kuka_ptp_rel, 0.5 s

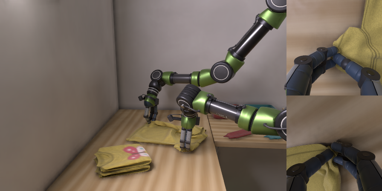R joints 12 30 57 40 -81 90, 668 -276 18, 6 -2 -100, -30 -95 0, 0, tips 0 -9 145, 12 3 147, -12 4 146. L joints -22 -5 105 35 -80 110, 431 20 24, 10 0 -99, 0 -100 0, 0, tips 0 6 144, 12 -3 147, -12 -3 146. Torso joints 636. Base. Camera 283 991 467, 31 -92 -23, -95 -31 -3

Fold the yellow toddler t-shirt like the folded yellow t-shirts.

R: PTP_REL {A1 -0.59, A2 -0.67, A3 3.01, A4 -1.29, A5 -1.31, A6 0.58}
L: PTP_REL {A1 -0.01, A2 -0.05, A3 0.07, A4 -0.01, A5 0.01, A6 0.00}
